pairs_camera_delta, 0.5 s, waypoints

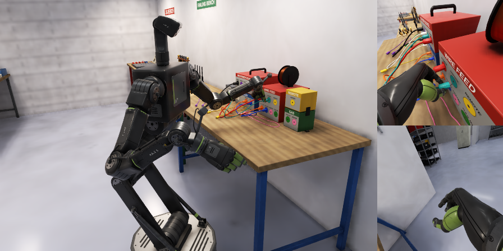R 169 117 926, 67 39 64, 58 26 -77, 19, tips 14 23 124, 15 71 125, 6 44 74, -10 40 66, -22 39 59. L 525 -178 1911, 56 72 42, 26 33 -91, 3, tips 14 -35 125, 15 -61 126, 7 -45 63, -10 -43 56, -22 -42 51. Base. Camera 1457, -5 -94 -34

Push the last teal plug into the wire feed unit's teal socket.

R: position x=+0 y=+0 z=+0 thumb thumb_x=+0 thumb_y=+0 thumb_z=+0 index index_x=+0 index_y=+0 index_z=+0 middle middle_x=+0 middle_y=+0 middle_z=+0 ring ring_x=+0 ring_y=+0 ring_z=+0 little little_x=+0 little_y=+0 little_z=+0 | L: position x=+6 y=-3 z=+3 rotation rx=+0.1 ry=-3.8 rz=-3.2 grip=-3 thumb thumb_x=+2 thumb_y=-18 thumb_z=-6 index index_x=+3 index_y=+19 index_z=-7 middle middle_x=+0 middle_y=+0 middle_z=+0 ring ring_x=+0 ring_y=+0 ring_z=+0 little little_x=+0 little_y=+0 little_z=+0 | base forward=+0 left=+0 turn_left=+0.0
